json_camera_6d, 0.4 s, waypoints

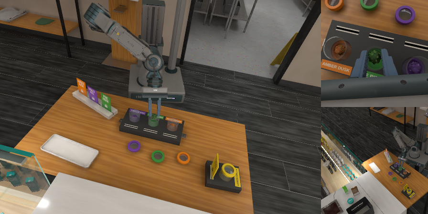R -28 30 938, -2 99 12, -99 0 -14, 25. Camera 748, 10 -73 -68
{"arm": {"position": [-0.028, 0.030, 0.938], "rotation": [0.139, 0.126, -0.982, -0.990, -0.001, -0.140], "gripper": 0.025}}

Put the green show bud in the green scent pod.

{"arm": {"position": [-0.029, 0.034, 0.942], "rotation": [0.137, 0.127, -0.982, -0.990, 0.001, -0.138], "gripper": 0.024}}
